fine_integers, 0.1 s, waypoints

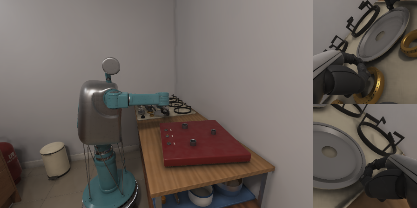R 576 7 13, -1 11 -99, 100 9 0, 0, tips 32 78 95, 29 109 123, 5 40 64. L 516 219 4, 18 7 -98, -97 17 -16, 0, tips 33 -78 95, 29 -109 121, 5 -40 64. Base. Camera -37 -1121 529, 41 86 -29, 89 -44 -5
57565,651,1342,-20676,-22530,-1142,0,3241,7785,9477,2867,10884,12259,531,3991,6400,51647,21886,443,-19093,22565,-888,0,3320,-7818,9457,2889,-10950,12146,520,-4042,6399,0,0,0

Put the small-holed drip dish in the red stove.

57470,1154,1365,-20711,-22497,-1175,0,3231,7777,9475,2938,11180,12012,528,3992,6389,51837,21431,430,-19044,22514,-1043,0,3319,-7811,9454,2909,-10950,12147,515,-3962,6376,1,0,0
